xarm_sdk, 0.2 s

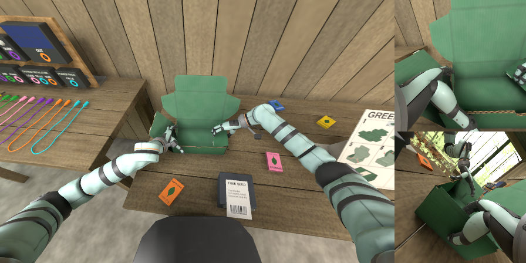R 519 -115 40, 1 29 -96, 4 96 29, 50, tips 13 14 104, 18 76 105, 4 77 105. L 486 76 57, 22 -62 -75, -95 -32 -2, 81, tips 13 31 89, 19 -110 90, 4 -112 90. Base. Head 0 44. Camera 149 1 558, 61 0 -79, 0 -100 0
right.set_servo_cartesian([519.0, -115.0, 40.0, 163.3, 0.0, 177.6])
right.set_gripper_position(524)
right.move_thumb(12.9, 14.1, 104.5)
right.move_index(17.6, 76.0, 104.7)
right.move_middle(3.7, 76.8, 105.1)
left.set_servo_cartesian([486.5, 75.9, 56.8, -178.5, -41.5, -72.5])
left.set_gripper_position(850)
left.move_thumb(13.0, 31.3, 89.1)
left.move_index(19.2, -109.7, 89.6)
left.move_middle(3.5, -111.8, 89.9)
base.move(0.0, 0.0, 0.0)
head.move(0.0, 43.9)

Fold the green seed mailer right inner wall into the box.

right.set_servo_cartesian([518.9, -117.9, 34.5, 164.4, 0.0, 177.6])
right.set_gripper_position(368)
right.move_thumb(12.6, 14.8, 104.3)
right.move_index(17.6, 66.4, 105.3)
right.move_middle(3.8, 69.4, 104.8)
left.set_servo_cartesian([486.6, 74.8, 51.5, -180.5, -41.8, -71.1])
left.move_thumb(12.1, 30.6, 88.7)
left.move_index(-4.8, -124.4, 65.4)
left.move_middle(13.7, -78.6, 98.1)
